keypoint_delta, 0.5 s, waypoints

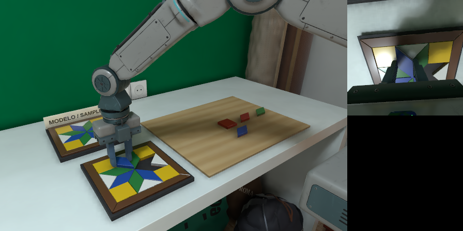R -143 385 552, 1 100 0, 82 -1 57, 34. Base. Camera 418, 0 42 91, 100 0 0

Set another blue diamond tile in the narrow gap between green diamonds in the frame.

R500502500488500492513500510 B500500500
